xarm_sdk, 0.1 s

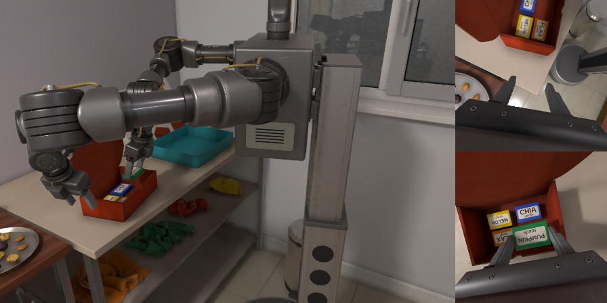R 527 -16 101, 33 -2 -94, -6 -100 0, 68. L 549 250 130, -2 -41 -91, -100 6 -1, 60. Base. Camera -33 982 649, 20 -89 -40, -98 -22 -1
right.set_servo_cartesian([527.2, -15.7, 100.7, 179.9, -19.3, -3.5])
right.set_gripper_position(529)
left.set_servo_cartesian([548.9, 250.2, 129.7, -179.4, -24.0, -93.9])
left.set_gripper_position(464)
base.move(0.0, 0.0, 0.0)

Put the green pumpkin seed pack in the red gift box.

right.set_servo_cartesian([527.5, -14.4, 62.2, 179.9, -19.3, -3.5])
right.set_gripper_position(515)
left.set_servo_cartesian([548.9, 249.9, 129.7, -179.4, -24.0, -93.9])
base.move(-0.1, 0.0, 0.0)
